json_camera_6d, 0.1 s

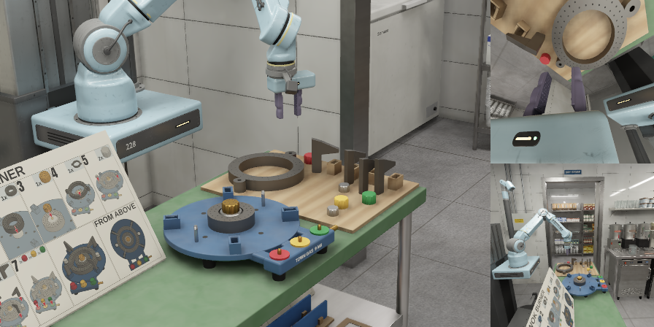R 84 -116 1861, 4 93 37, -91 18 -36, 34. Base. Camera 746, -4 -93 -37
{"arm": {"position": [0.084, -0.116, 1.861], "rotation": [0.405, 0.323, -0.855, -0.913, 0.180, -0.365], "gripper": 0.034}, "base": [0.000, 0.000, 0.000]}

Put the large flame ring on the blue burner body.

{"arm": {"position": [0.098, -0.083, 1.902], "rotation": [0.437, 0.317, -0.842, -0.899, 0.192, -0.395], "gripper": 0.034}, "base": [0.000, 0.000, 0.000]}
